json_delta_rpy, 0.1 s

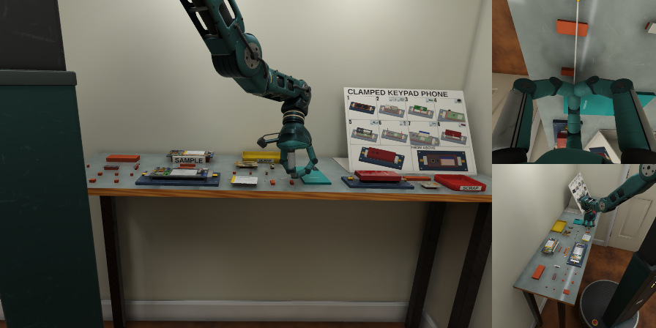R 513 8 17, 14 -10 -99, 89 46 8, 0, tips 0 -7 136, 6 4 136, -6 3 136. Base. Camera -163 -530 296, 64 72 -28, 75 -66 3

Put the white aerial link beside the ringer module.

{"arm": {"position": {"x": 0.6, "y": 0.5, "z": 9.2}}}
